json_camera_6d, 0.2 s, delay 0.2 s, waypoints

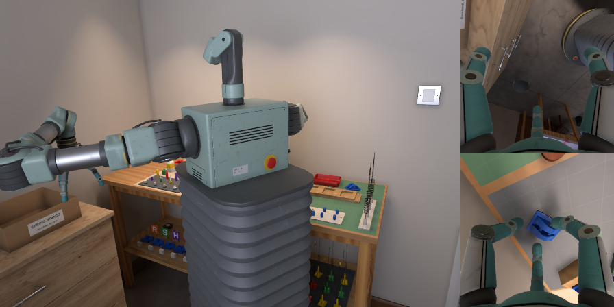R 253 82 1752, 5 95 30, -98 10 -16, 50, tips 0 -33 147, 29 16 147, -29 17 146. L -532 119 1076, 5 95 29, 86 -19 48, 142, tips 0 82 147, 71 -41 147, -71 -41 147. Base. Camera 1446, -5 -95 -30
{"right": {"position": [0.253, 0.082, 1.752], "rotation": [0.184, 0.283, -0.941, -0.982, 0.103, -0.161], "gripper": 0.050, "thumb": [0.000, -0.033, 0.147], "index": [0.029, 0.016, 0.147], "middle": [-0.029, 0.017, 0.146]}, "left": {"position": [-0.532, 0.119, 1.076], "rotation": [-0.515, -0.229, 0.826, 0.856, -0.192, 0.481], "gripper": 0.142, "thumb": [0.000, 0.082, 0.147], "index": [0.071, -0.041, 0.147], "middle": [-0.071, -0.041, 0.147]}, "base": [0.000, 0.000, 0.000]}

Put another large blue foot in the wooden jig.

{"right": {"position": [0.255, 0.094, 1.756], "rotation": [0.185, 0.283, -0.941, -0.982, 0.097, -0.164], "gripper": 0.051, "thumb": [0.000, -0.033, 0.147], "index": [0.029, 0.016, 0.147], "middle": [-0.029, 0.018, 0.146]}, "left": {"position": [-0.532, 0.120, 1.076], "rotation": [-0.515, -0.230, 0.826, 0.856, -0.192, 0.480], "gripper": 0.142, "thumb": [0.000, 0.082, 0.147], "index": [0.071, -0.041, 0.147], "middle": [-0.071, -0.041, 0.147]}, "base": [0.000, 0.000, -0.001]}
